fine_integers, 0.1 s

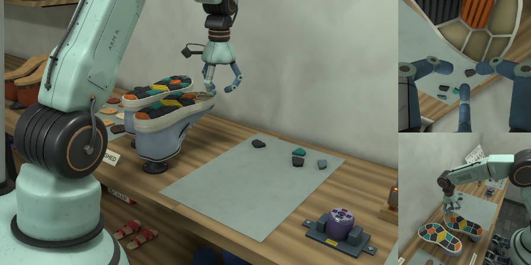R 486 119 183, -1 1 -100, 95 31 -1, 37, tips 0 -27 133, 23 13 132, -23 14 133. Base. Camera -301 -620 542, 63 66 -41, 72 -70 0
48616,11874,18320,-18328,-25349,48,3740,0,-2689,13255,2279,1340,13247,-2304,1366,13303,0,0,0

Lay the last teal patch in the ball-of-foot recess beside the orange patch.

51298,8560,17519,-13685,-28223,25,3769,0,-2681,13255,2233,1283,13302,-2313,1380,13296,16,8,-1
